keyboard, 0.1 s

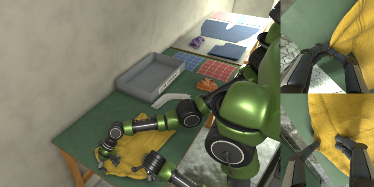R -198 986 642, 0 100 0, 77 0 64, 40, tips 0 -29 146, 12 28 147, -12 28 147. L 4 979 572, 0 100 0, -29 0 96, 0, tips 0 9 144, 12 -3 146, -12 -3 146. Base. Camera 1004, -3 62 78, 100 4 0

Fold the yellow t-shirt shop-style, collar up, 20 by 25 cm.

L> d2 s3 q1
